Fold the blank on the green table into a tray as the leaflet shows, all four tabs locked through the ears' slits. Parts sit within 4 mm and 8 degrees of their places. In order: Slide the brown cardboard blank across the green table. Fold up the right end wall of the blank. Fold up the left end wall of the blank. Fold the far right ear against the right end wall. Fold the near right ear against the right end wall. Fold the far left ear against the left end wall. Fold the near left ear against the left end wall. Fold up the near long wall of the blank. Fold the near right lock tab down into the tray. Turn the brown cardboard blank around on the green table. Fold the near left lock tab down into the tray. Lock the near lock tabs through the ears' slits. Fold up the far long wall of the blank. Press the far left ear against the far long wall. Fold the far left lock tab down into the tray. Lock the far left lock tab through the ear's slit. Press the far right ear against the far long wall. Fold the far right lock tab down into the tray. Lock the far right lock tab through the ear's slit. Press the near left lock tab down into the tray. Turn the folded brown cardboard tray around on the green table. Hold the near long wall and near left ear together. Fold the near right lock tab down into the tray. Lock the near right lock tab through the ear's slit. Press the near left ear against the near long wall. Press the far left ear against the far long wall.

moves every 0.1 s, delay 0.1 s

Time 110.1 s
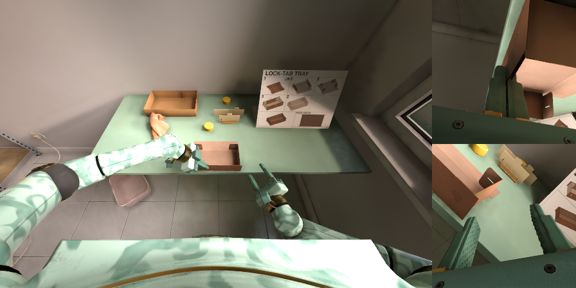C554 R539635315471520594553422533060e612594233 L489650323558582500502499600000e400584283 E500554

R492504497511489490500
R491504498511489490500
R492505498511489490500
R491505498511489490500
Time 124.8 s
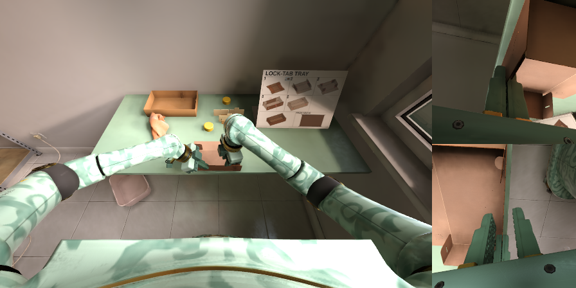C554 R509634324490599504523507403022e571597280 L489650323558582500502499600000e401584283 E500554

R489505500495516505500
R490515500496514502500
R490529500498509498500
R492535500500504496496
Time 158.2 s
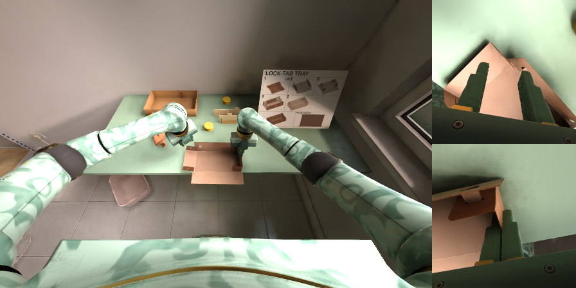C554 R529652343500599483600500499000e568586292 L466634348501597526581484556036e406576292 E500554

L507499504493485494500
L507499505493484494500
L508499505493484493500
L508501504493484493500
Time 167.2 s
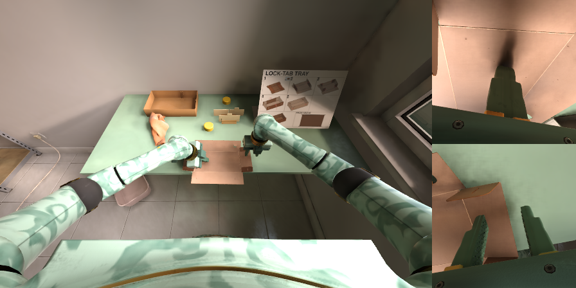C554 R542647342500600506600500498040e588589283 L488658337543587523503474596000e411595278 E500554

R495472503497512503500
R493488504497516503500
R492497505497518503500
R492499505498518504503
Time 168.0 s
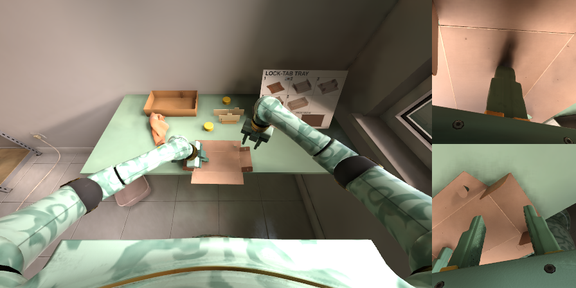C554 R537634346493600502589508456046e587584288 L488658337543587523503474596000e411595278 E500554

R493499505498518504500
R493499505498518504500
R493499505497518503500
R493499505497518503504
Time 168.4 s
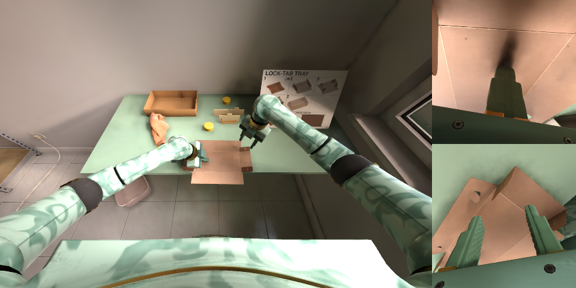C554 R533634348487599502574511433049e585584289 L488658337543587523503474596000e411595278 E500554

R492500506498518504500
R492502506498518504500
R491504507498518504500
R491505508498518504503
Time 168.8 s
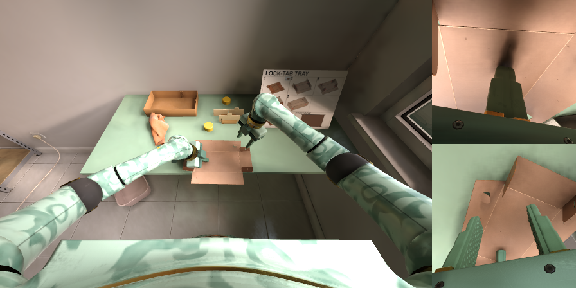C554 R530634350483598503553511416053e582584290 L488658337543587523503474596000e411595278 E500554

R491506508498518504500
R491507508498518504500
R491506508498518504500
R492506509498518503504
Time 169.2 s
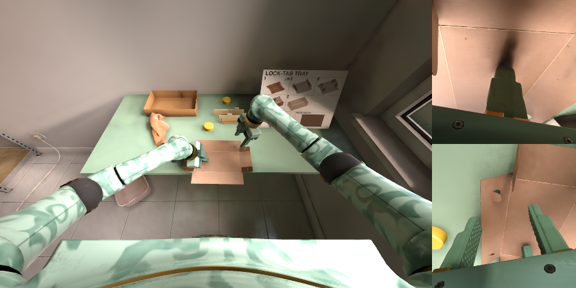C554 R526637354478597505528511405056e578585291 L488658337543587523503474596000e411595278 E500554

R491506509498518503500
R492505508499517503500
R495503505500511503500
hold
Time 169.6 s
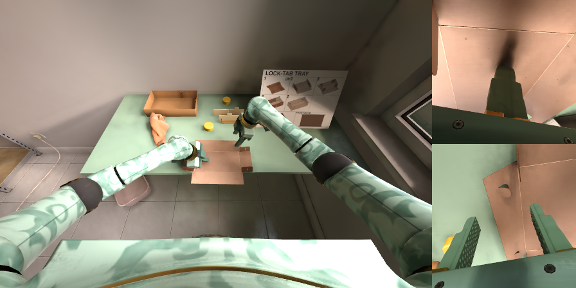C554 R523639358475597508501509400060e574586291 L488658337543587523503474596000e411595278 E500554

R500500500500500500500
hold
hold
R499512498500500495500
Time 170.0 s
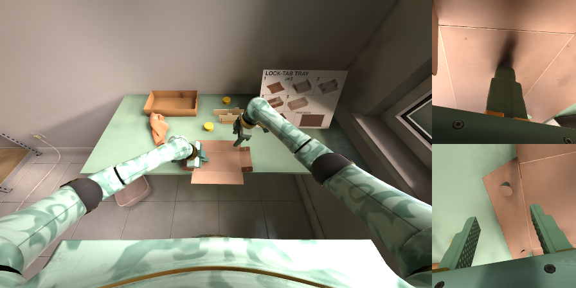C554 R522640358475596509498509400060e574586291 L488658337543587523503474596000e411595278 E500554

R497523496500501491500
R497526496500501493500
R499523497500500497496
R500514496499500500500
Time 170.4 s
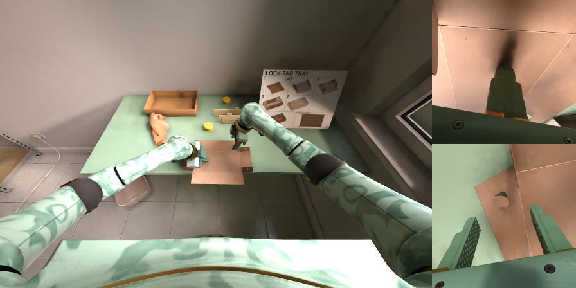C554 R521647357483598509498509400060e570587291 L488658337543587523503474596000e411595278 E500554

R500504494498500500489
R500497494498500500500
R500495495498500500488
R501493496498500500500
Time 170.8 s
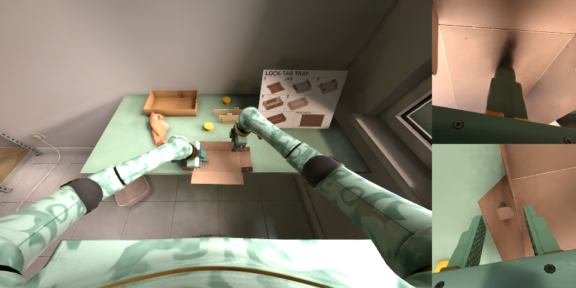C554 R521650355483598507498507400046e569588290 L488658337543587523503474596000e411595278 E500554

R500492495497500500486
R499492494496500500500
R499494495496500500492
R500497497
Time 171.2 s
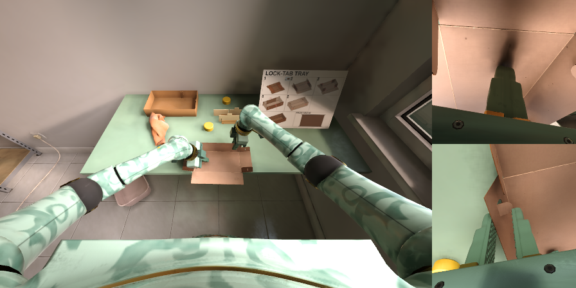C554 R521648353483599503498503400020e570588291 L488658337543587523503474596000e411595278 E500554

R500501499
R500505499
R500509499
R500512499
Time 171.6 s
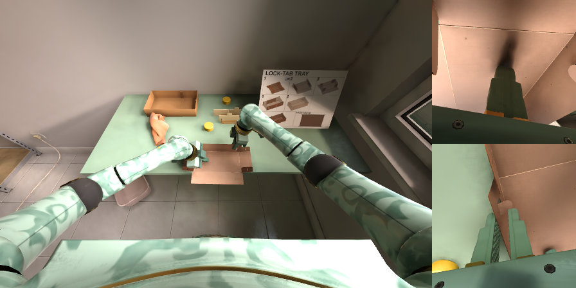C554 R521648352483599501498501400012e570587291 L488658337543587523503474596000e411595278 E500554

R500512499
R500508500
hold
hold
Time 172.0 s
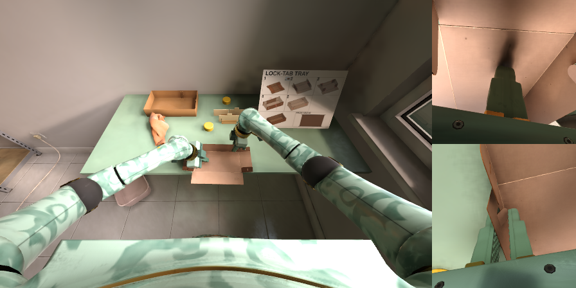C554 R521652352483599501498500400012e568588290 L488658337543587523503474596000e411595278 E500554

R500499500500500500495
hold
hold
hold
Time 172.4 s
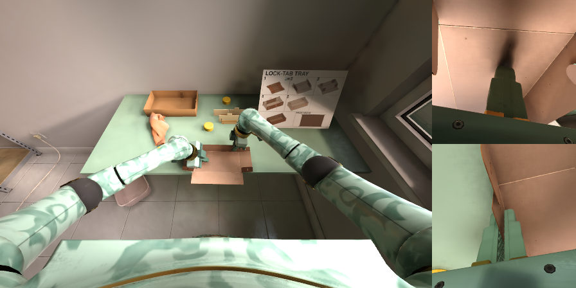C554 R521652352483599501498500400004e568588290 L488658337543587523503474596000e411595278 E500554

R500500499500500500495
hold
R500500500
hold
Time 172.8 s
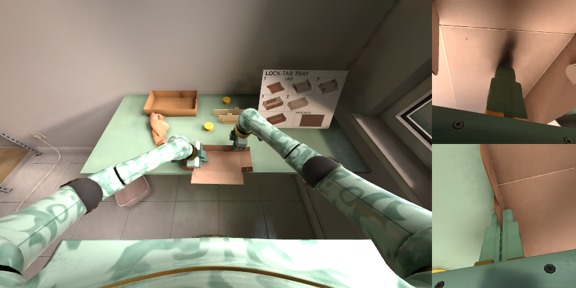C554 R521652352483599501498500400000e569588290 L488658337543587523503474596000e411595278 E500554

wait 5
R500500501
hold
hold
hold
L500480499500500500512
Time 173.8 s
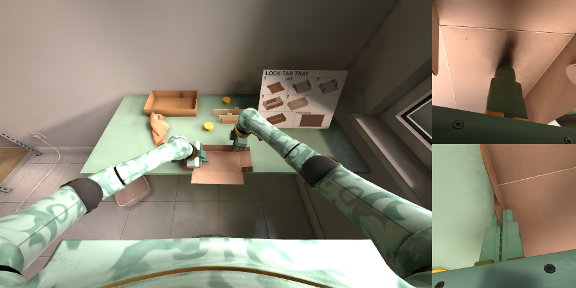C554 R521652352483599500498500400000e568588291 L488658337543587523503474596000e411595278 E500554

R500500500501500500500 L499459496500500500524
R500500498507500500500 L497450487503501498500
R501500496513500500500 L495458474506502495507
R501500495516500500500 L493469462509503492500
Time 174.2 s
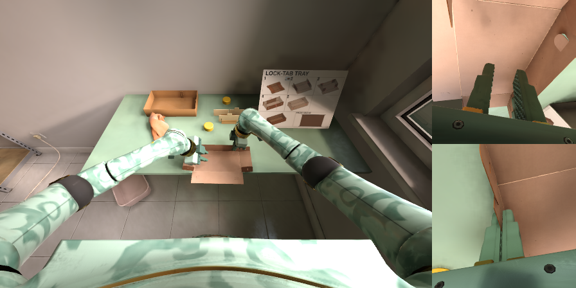C554 R521652352483599504498504400000e570589289 L487645335544586524502472596024e405591278 E500554

R500500496517500500500 L492481454511504491507
R499501496516500500500 L491488451512505490500
R500501496515500500500 L491491453513505490500
R500501496514500500500 L493497461515504492500
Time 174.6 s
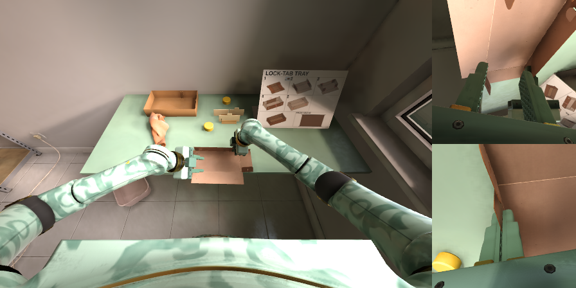C554 R521653351484595527498527404000e578595281 L484635317556576534503457590038e390591263 E500554

R500501497513500500500 L496503471517504494500
R500501498508500500500 L499509481518503495500
R500500499503500500512 L499513486518503496500
R500500500499500500500 L500515488518503497500
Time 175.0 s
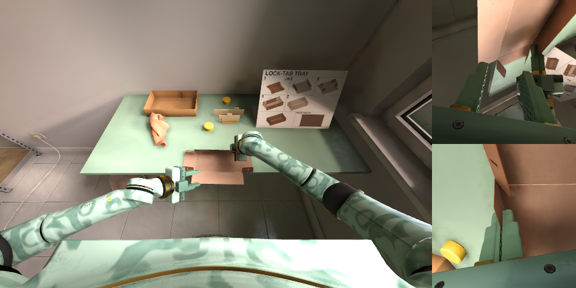C554 R521653349484589543498543410000e582598275 L482635305565560547502437578038e383591245 E500554

R500500501495500500516 L499515489518502498500
R500499503490500500500 L499515488518502498500
R500498504484500500506 L500515488518502497500
R500498504481500501500 L500515490518502497500
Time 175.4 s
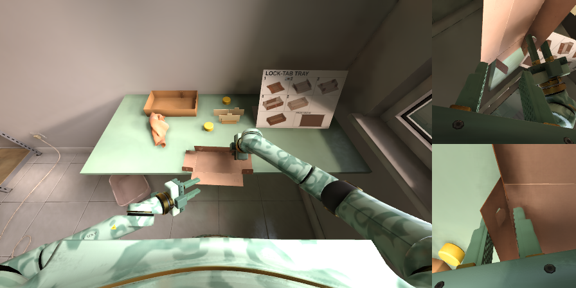C554 R521653350484592537498537407024e580597278 L482642300569544557503419559038e387596230 E500554

R500498504481500501500 L501515491518502498500
R500499503483500500500 L504515496518501498500
R500499503486500500500 L507516501519500498500
R500499501491500500500 L511517508519500499500
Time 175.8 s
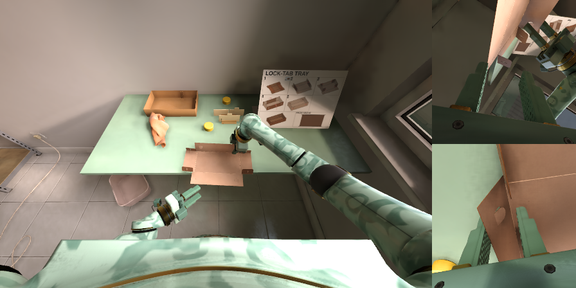C554 R521653351483598511498511401030e573591287 L482648296572525564501407536038e398602215 E500554

L514517513518500499500
R500500500 L515517516518500499500
L515516516517499500500
L510510510510499500500
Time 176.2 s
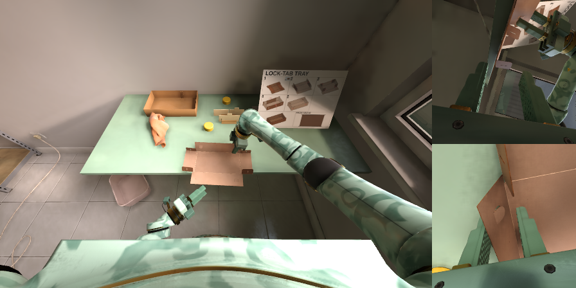C554 R521652352483599504498503400030e570589289 L488656301573506568500400509038e417610215 E500554

hold
hold
hold
hold
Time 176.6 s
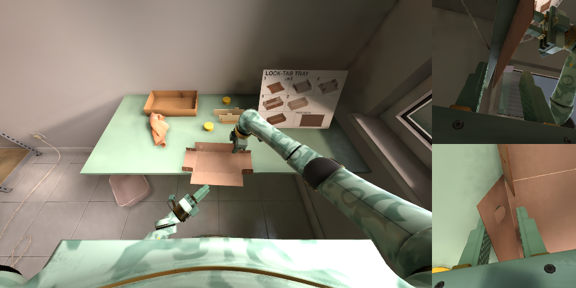C554 R521652352483599504498503400030e570589289 L491659304573499569499400500038e424612219 E500554

R500498501496500500488
R500495501493500500478
R500495501495500500500
R500498500
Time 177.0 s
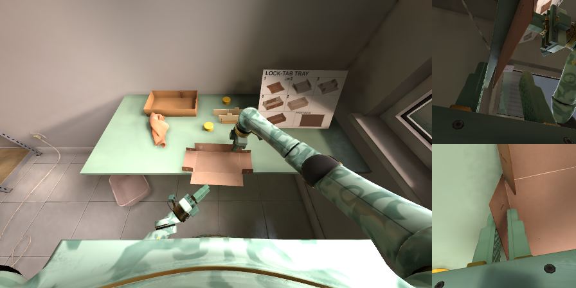C554 R521651352483599499498498400005e568587291 L490659303573500569500400500038e424612219 E500554

hold
hold
R500500500500500500495
hold
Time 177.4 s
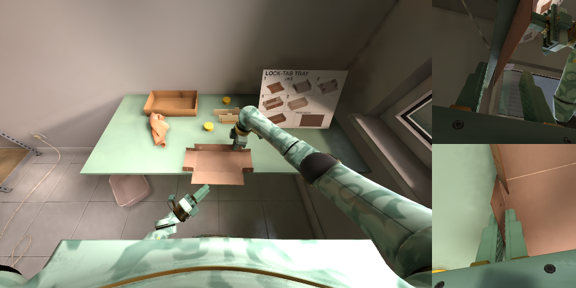C554 R521651352483599497498497400000e567587292 L490659303573500569500400500038e423612219 E500554

hold
hold
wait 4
L511499510500501500492
L521499519500501500482
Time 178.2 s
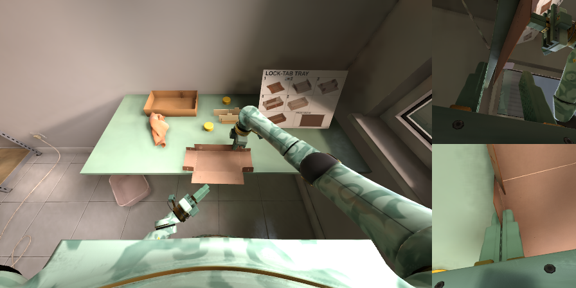C554 R521651352483599497498497400000e567587292 L490659303573500569500400500038e423612219 E500554

L524499523
L519500519
L511499511
hold
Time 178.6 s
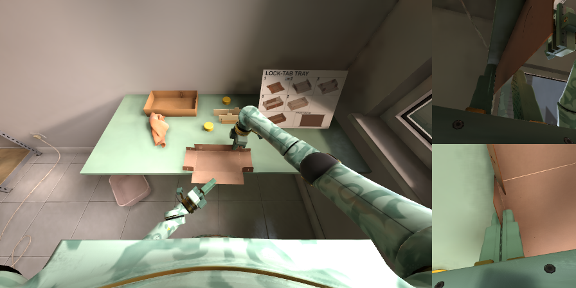C554 R521651352483599497498497400000e567587292 L499659312573499568499400500020e430614226 E500554

hold
L499500499500500500488
hold
L500500500
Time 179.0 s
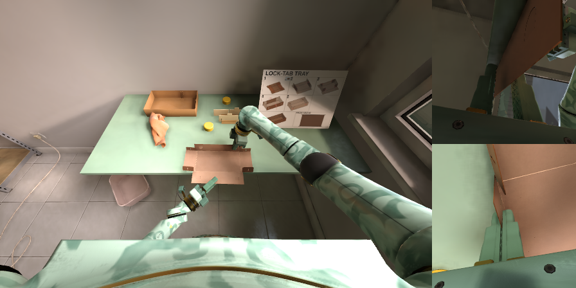C554 R521651352483599497498497400000e567587292 L500658313573499568499400500007e430614227 E500554

hold
L500500500499500500500
L500498500492500501500
L500495500485499501500
L499493500482499501500
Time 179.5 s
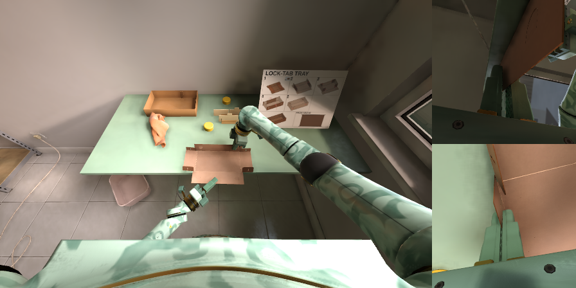C554 R521651352483599497498497400000e567587292 L500658313573503568500400504007e429614227 E500554

L499493501481499501500
L500493502481498501500
L500494502481498501500
L500494503481498501500
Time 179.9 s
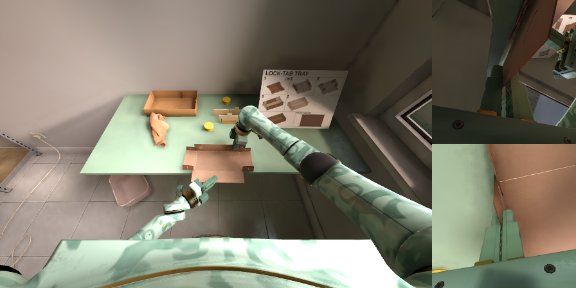C554 R521651352483599497498497400000e567587292 L500655313571522567501405531007e418612229 E500554

L499495503481498502500
L499495503481498503500
L499495503481498503500
L499495504481498503500
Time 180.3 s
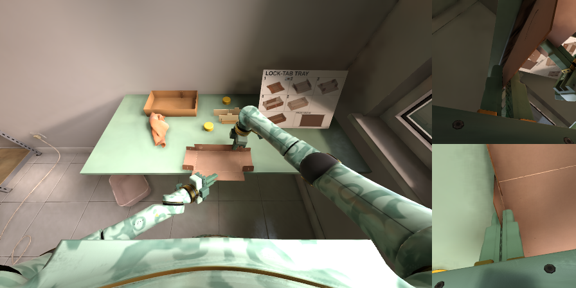C554 R521651352483599497498497400000e567587292 L499653315568542560501417556007e406607243 E500554

L499495505481498503500
L500495505481498504500e496487532
L500495505481498504500
L501495505481498504500
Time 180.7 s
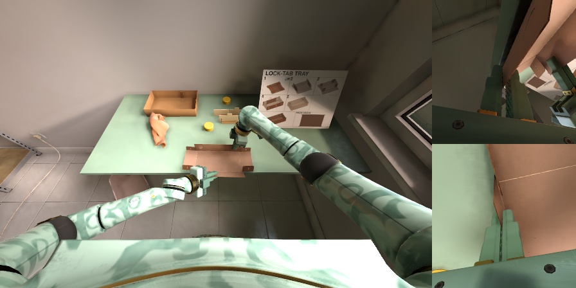C554 R521651352483599497498497400000e567587292 L499652316563560549502436577007e402601257 E500554

L500496505481498504500
L501496506481498504500
L501496506481499504500
L500496507481499505500
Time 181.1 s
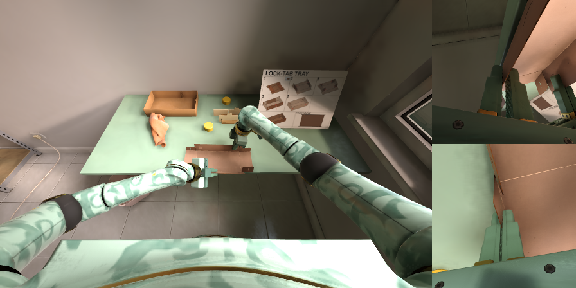C554 R521651352483599497498497400000e567587292 L499650318558575532502459591007e403596270 E500554

L500497507481499505500
L500498507481499505500
L500498507481500505500
L500498507481500506500
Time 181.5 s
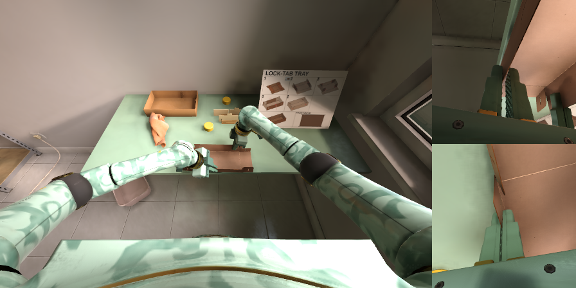C554 R521651352483599497498497400000e567587292 L498650321551585511503486599007e408590281 E500554

L501498506481500506500
L501499506481501506500
L500500506481501506500
L500500506481501506500
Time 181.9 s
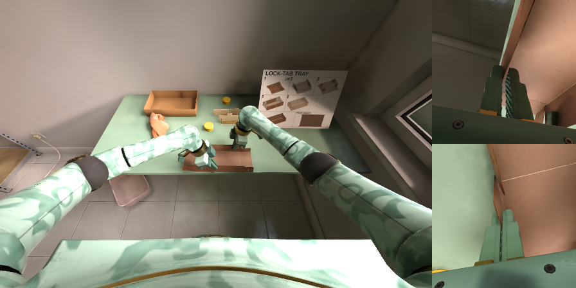C554 R521651352483599497498497400000e567587292 L498650324543589486503514599007e417585291 E500554

L500500505483502505500
L500500503490501503500
L500500501496500501500
hold
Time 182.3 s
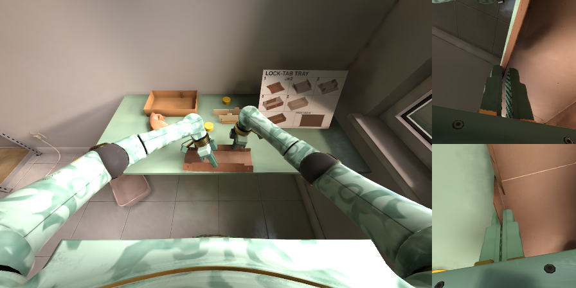C554 R521651352483599497498497400000e567587292 L498650326537586465503537593007e429581296 E500554

hold
hold
hold
L509509496500501502503
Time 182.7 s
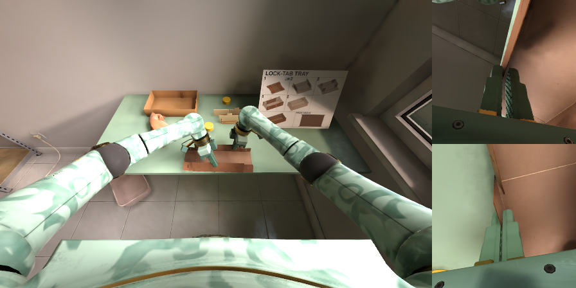C554 R521651352483599497498497400000e567587292 L498650326537586464503537593007e430581297 E500554

L516518492500501504503
L517518491500501503503
L511513494
L505510496501500500500
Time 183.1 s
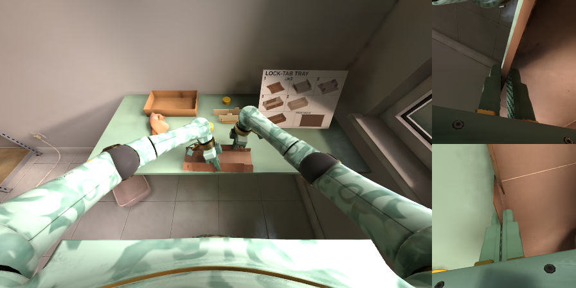C554 R521651352483599497498497400000e567587292 L503655324533587463503538593009e436583296 E500554

L501508497
L500506498
L500506498500500500503
L500506498499500500503
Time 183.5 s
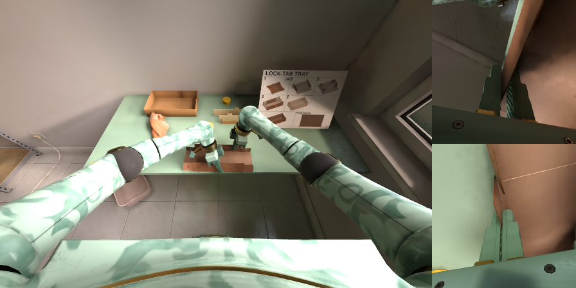C554 R522651353483599497498497400000e567587292 L504658323533587464503537593008e438584295 E500554

L500506498500500500497
hold
hold
hold
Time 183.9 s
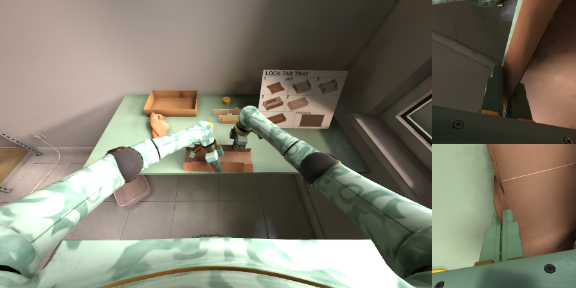C554 R521651352483599497498497400000e567587292 L504658323534587465503536593005e438584295 E500554

L498505497
L496505496
L490505496499500501500
L483505496
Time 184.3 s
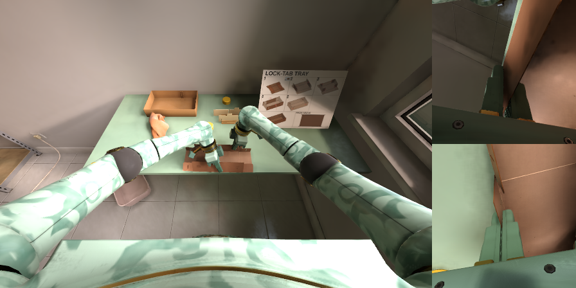C554 R521651352483599497498497400000e567587292 L504658323534587465503536593005e437584295 E500554

L478505498
L477506499
L483506499
hold
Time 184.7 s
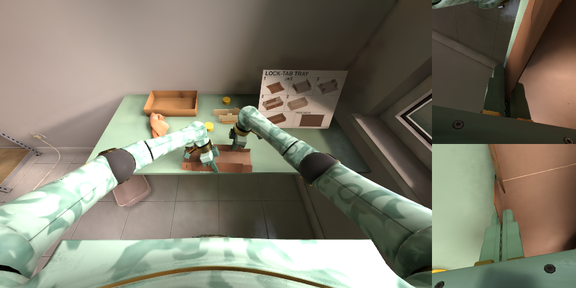C554 R521651352483598497497496400000e567587292 L499658323535587464504537593002e432585294 E500554

L493505499
hold
R500500500500500500500 L500500500500500500500
hold
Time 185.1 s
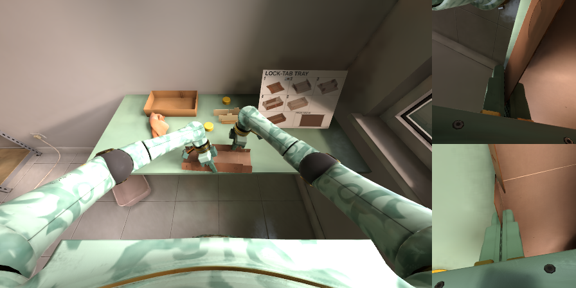C554 R521651352483598497497496400000e566587292 L497658323535587464504537593003e431585294 E500554

hold
hold
hold
hold
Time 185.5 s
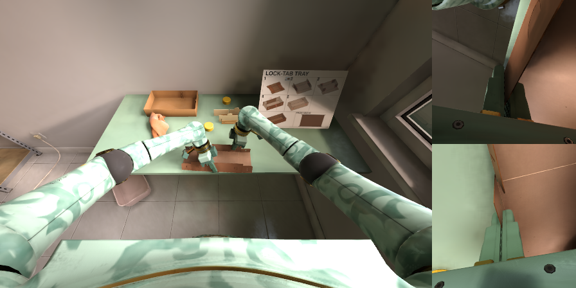C554 R521651352483598497496496400000e567587292 L498658323535586464504537593003e431585294 E500554

hold
hold
hold
hold
